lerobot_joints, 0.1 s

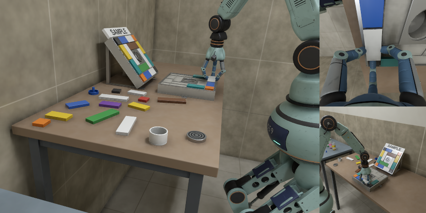R joints 49 15 123 4 33 -3, 227 -320 64, -4 -9 -99, 65 -76 4, 35, tips 0 -25 146, 25 14 146, -19 12 145. Torso joints 214. Base. Camera 556 819 328, -6 -93 -36, -100 4 6
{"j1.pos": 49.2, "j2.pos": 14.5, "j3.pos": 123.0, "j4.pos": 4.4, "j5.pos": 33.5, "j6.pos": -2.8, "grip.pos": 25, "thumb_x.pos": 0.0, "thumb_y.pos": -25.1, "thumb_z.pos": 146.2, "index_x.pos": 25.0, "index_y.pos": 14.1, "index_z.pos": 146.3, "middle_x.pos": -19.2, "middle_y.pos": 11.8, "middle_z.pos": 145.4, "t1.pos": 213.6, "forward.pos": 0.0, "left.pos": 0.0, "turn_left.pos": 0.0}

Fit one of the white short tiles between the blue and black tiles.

{"j1.pos": 49.3, "j2.pos": 14.5, "j3.pos": 123.0, "j4.pos": 4.5, "j5.pos": 33.5, "j6.pos": -2.9, "grip.pos": 14, "thumb_x.pos": 1.0, "thumb_y.pos": -16.1, "thumb_z.pos": 143.2, "index_x.pos": 14.0, "index_y.pos": 6.1, "index_z.pos": 142.3, "middle_x.pos": -12.2, "middle_y.pos": 7.8, "middle_z.pos": 143.4, "t1.pos": 213.6, "forward.pos": 0.0, "left.pos": 0.0, "turn_left.pos": 0.0}
